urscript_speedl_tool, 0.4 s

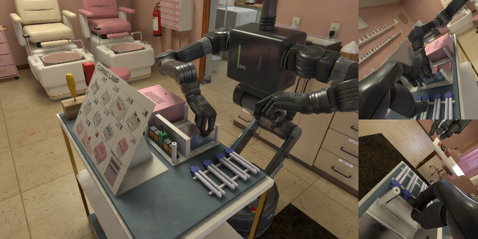R 98 483 694, -3 98 -19, 63 -13 -76, 0, tips 16 39 124, 25 53 126, 7 52 125, -10 43 56, -22 42 51. L 272 374 608, -37 91 20, 80 42 -43, 36, tips 15 -21 124, 24 -72 125, 6 -72 125, -10 -41 66, -21 -39 60. Base. Camera 577, 1 53 85, 100 -2 0

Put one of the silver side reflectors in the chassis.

speedl(in_tool([-0.005, -0.002, 0.012, 0.01, 0.15, 0.02]), a=5) # right
rq_move(255) # right
set_thumb([0.000, 0.000, 0.000]) # right
set_index([0.000, 0.000, 0.000]) # right
set_middle([0.000, 0.000, 0.000]) # right
set_ring([0.000, 0.000, 0.000]) # right
set_little([0.000, 0.000, 0.000]) # right
speedl(in_tool([0.000, 0.000, 0.000, 0.00, 0.00, 0.00]), a=5) # left
rq_move(160) # left
set_thumb([0.000, 0.000, 0.000]) # left
set_index([0.000, 0.000, 0.000]) # left
set_middle([0.000, 0.000, 0.000]) # left
set_ring([0.000, 0.000, 0.000]) # left
set_little([0.000, 0.000, 0.000]) # left
set_base([0.000, 0.000, 0.000])
